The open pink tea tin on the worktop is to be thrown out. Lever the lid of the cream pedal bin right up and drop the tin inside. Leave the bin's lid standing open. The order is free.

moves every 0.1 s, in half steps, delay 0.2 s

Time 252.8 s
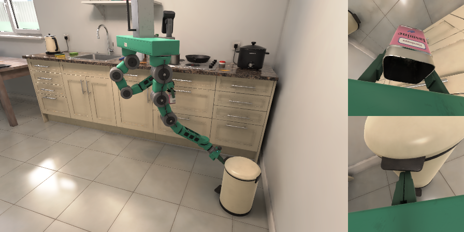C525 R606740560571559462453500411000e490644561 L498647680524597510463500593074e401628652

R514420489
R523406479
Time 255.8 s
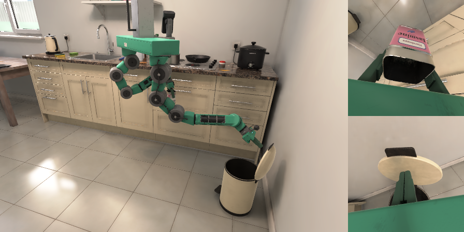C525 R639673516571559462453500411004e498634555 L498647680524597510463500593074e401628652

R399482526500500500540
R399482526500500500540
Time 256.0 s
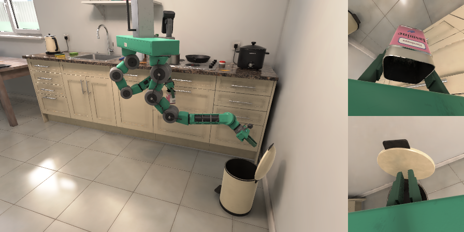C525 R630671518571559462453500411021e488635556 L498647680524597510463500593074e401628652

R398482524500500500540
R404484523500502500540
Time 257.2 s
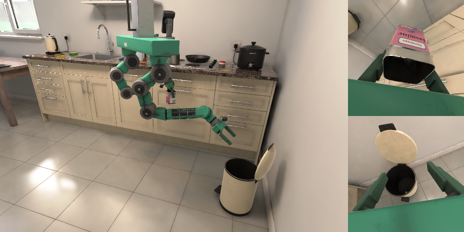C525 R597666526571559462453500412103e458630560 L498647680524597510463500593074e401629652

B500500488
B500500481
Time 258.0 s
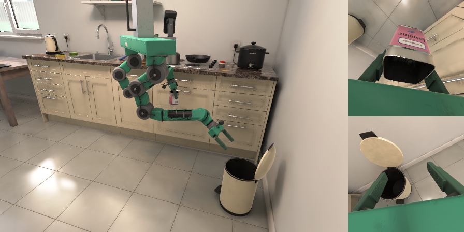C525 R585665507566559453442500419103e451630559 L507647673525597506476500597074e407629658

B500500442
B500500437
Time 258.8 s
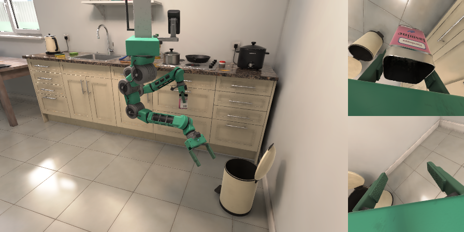C525 R538665463543559432416500446103e433630561 L527647646525597497514500599074e430629670

B500500414
B500500413
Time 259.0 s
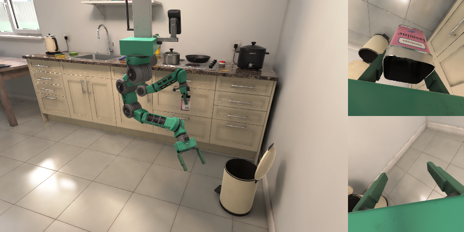C525 R519665453535559427410500457103e428630563 L531647636525597493526500597074e437629671

B500500411
B500500410
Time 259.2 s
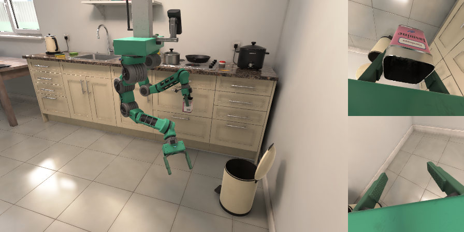C525 R500665445525559423405500469103e422630566 L534647625524597490538500593074e446629672

B500500411
B500500410
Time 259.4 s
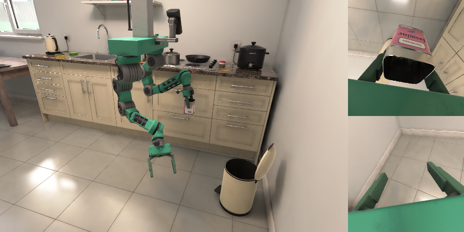C525 R478665440515559421402500481103e417630570 L536647614522597487549500587074e454629672

B500500413
B500500414
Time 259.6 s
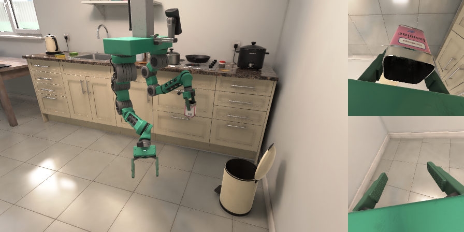C525 R456665437505559419400500494103e412630574 L536647602521597485561500580074e463629670

B500500414
B500500418
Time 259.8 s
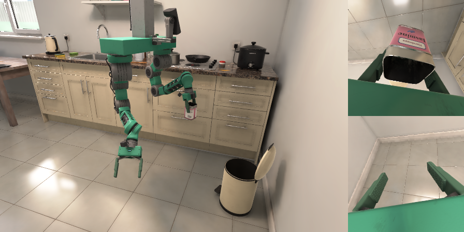C525 R434665438495559420400500507103e409630579 L535647591518597482570500571074e471629668

B500500421
B501500423
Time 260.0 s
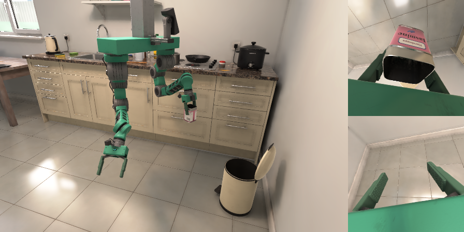C525 R414665441485559421402500519103e405630584 L532647580516597480578500562074e478629665

B501500427
B500500430
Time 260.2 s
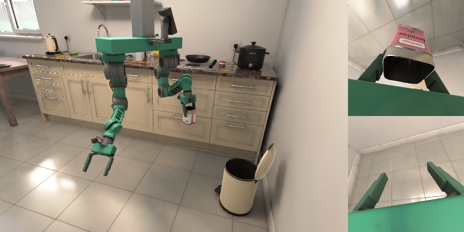C525 R395665445476559423405500530103e403630588 L529647571514597478585500553074e484629661

B499500435
B500500439
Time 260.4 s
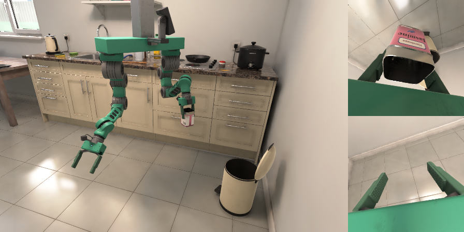C525 R379665451468559426408500540103e402630593 L525647563512597477590500544074e490629657

B500500445
B500500449
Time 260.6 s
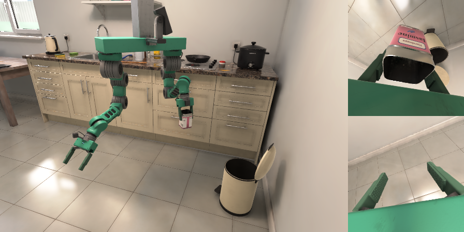C525 R365665459462559429412500548103e400630597 L520647556509597476593500536074e494629653

B500500455
B500500461
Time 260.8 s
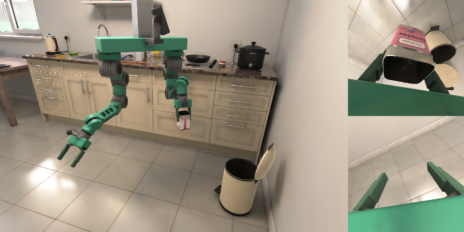C525 R354665465456559432416500554103e400630601 L516647551507597475596500529074e497629649

B500500467
B500500472
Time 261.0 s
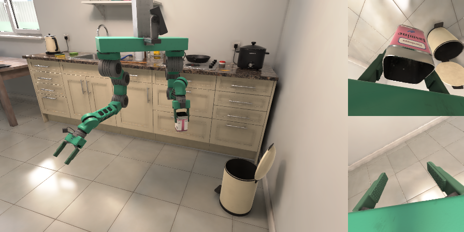C525 R346665471452559435419500559103e400630604 L513647547506597475597500523074e500629646

B500500479
B500500486
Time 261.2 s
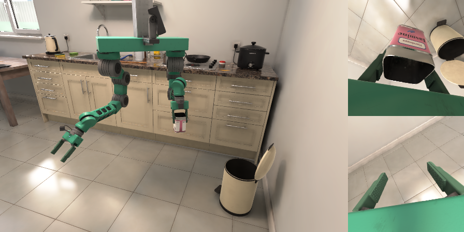C525 R340665475450559437422500563103e400630606 L510647544505597475598500519074e501629644

B500500492
hold
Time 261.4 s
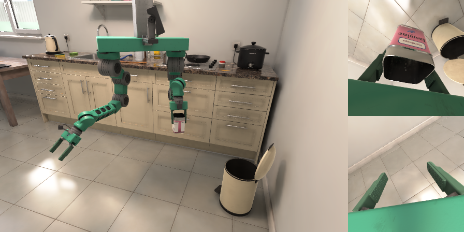C525 R337665478448559438424500564103e399630607 L509647543504597475599500517074e502629643

hold
hold
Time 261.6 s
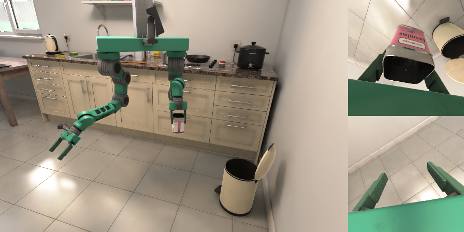C525 R337665479448559439424500565103e399630607 L508647542504597475599500516074e502629643

L523506500501500497500
L548516499501498495500
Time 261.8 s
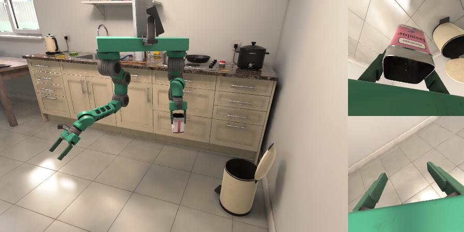C525 R337665478448559439424500565103e399630607 L509647542504597474599500516074e502629643

L581526498504498491500
L598530497504498488500
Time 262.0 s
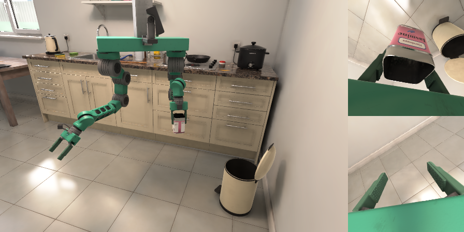C525 R337665478448559439424500565103e399630607 L513649542506597475599498516074e502629643

L613534498505498485500
L617536497504496484500
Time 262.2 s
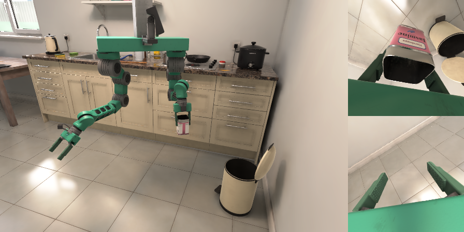C525 R337665479448559439424500565103e399630607 L522651542509597476598495517074e501630641

L617538497504496484500
L615536497505496485500
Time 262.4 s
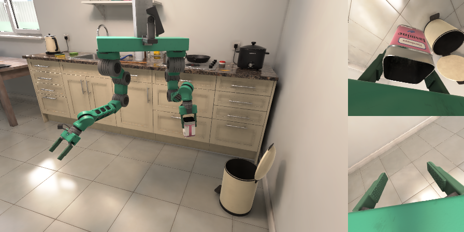C525 R337665478448559438424500565103e399630607 L533655542514597478598490518074e500631639

L617536497505496485500
L619536496504496484500e510508466
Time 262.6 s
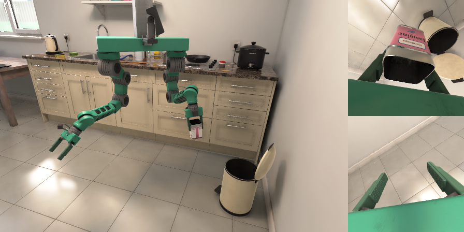C525 R337665479448559439424500565103e399630607 L544659541519596480597485519074e500632636

L617536497504498484500e513506467
L617536497504498484500e518504464
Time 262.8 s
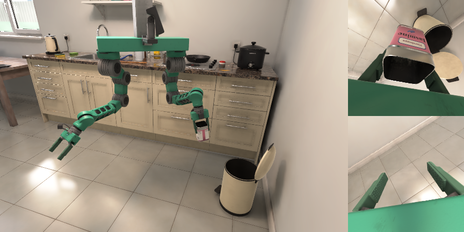C525 R337665478448559438424500565103e399630607 L555663541524595481596480520074e500633633

L617536497505496485500
L619536496504496484500
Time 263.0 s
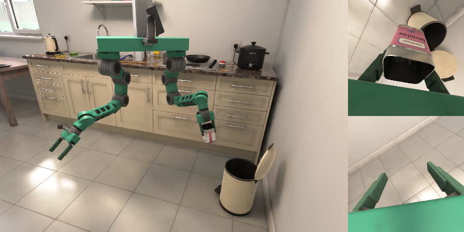C525 R337665479448559439424500565103e399630607 L566666541528594483595475520074e502633629

L618534495504498484500
L616538496504498484500
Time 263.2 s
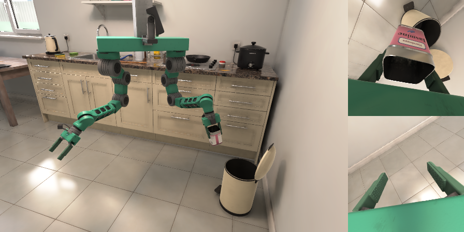C525 R337665479448559439424500565103e399630607 L577670540533593485593470521074e505634625

L612542496505496485500
L608552498505496485500
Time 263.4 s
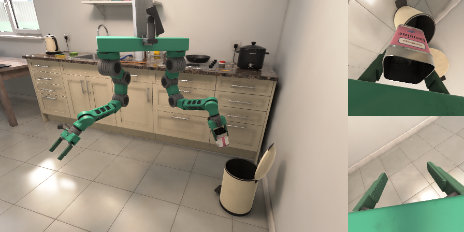C525 R337665478448559438424500565103e399630607 L589674540538592486592466521074e508635621

L598562497503498486500
L590572498503498489500
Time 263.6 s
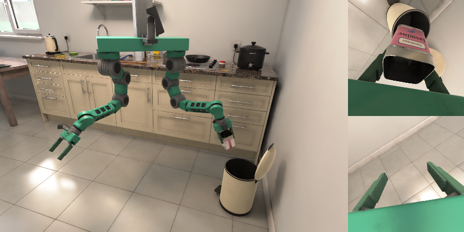C525 R337665478448559439424500565103e399630607 L599679540542590489590461521074e512635618

L573578498501498490500
L561584496502498492500
